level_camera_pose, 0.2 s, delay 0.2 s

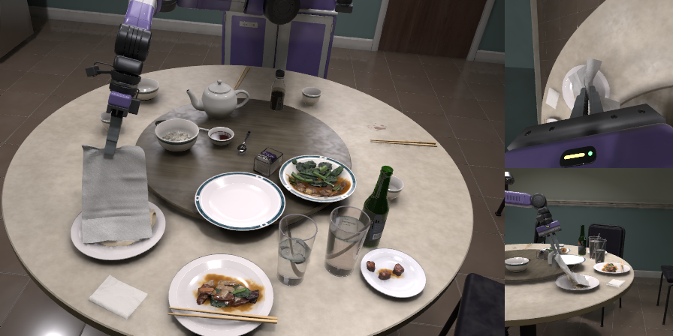R -304 674 971, -21 90 -37, -15 34 93, 7. Camera 822, 4 59 81, 100 -6 0
R424668493479590463485534593007

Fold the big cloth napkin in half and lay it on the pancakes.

R424656492477595477488520597005
